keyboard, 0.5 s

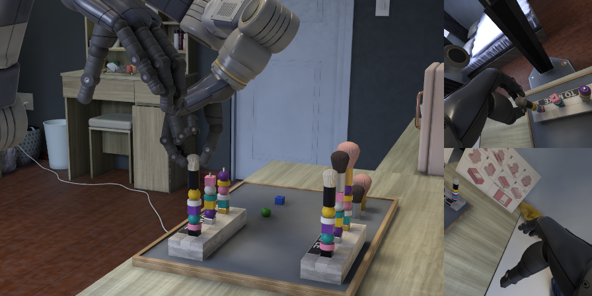R -102 100 703, 0 100 0, 92 0 -38, 96, tips 15 -12 123, 21 106 124, 4 106 125, -13 107 122, -28 104 102. L -42 231 960, 0 100 0, 98 0 -18, 14, tips 15 -32 124, 24 -60 125, 6 -61 125, -10 -43 56, -22 -42 51. Base. Camera 1198, 0 22 98, 100 -1 0

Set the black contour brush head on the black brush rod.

L> w1 q35 z10 thumb 0 17 3 index 1 -11 2 middle 0 -11 2
